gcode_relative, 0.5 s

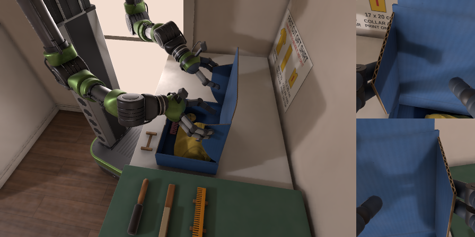R 658 -180 252, 91 25 -34, 26 -97 0, 71, tips 0 -45 145, 12 42 147, -12 44 147. L 594 27 252, 77 33 -54, 39 -92 0, 71, tips 0 45 145, 12 -41 147, -12 -44 146. Base. Camera 773 -562 730, -33 56 -76, 87 49 -2

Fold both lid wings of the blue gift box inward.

T1 G91 G1 X10.3 Y-11.4 Z0.2 A0.2 B0.0 C-1.6 S73.0
T1 M100 (index) 0.0 3.3 0.6
T1 M100 (middle) 0.0 1.4 -0.2
T2 G91 G1 X0.8 Y15.9 Z0.2 A-0.1 B0.1 C1.7 S73.0
T2 M100 (index) 0.0 -5.6 0.3
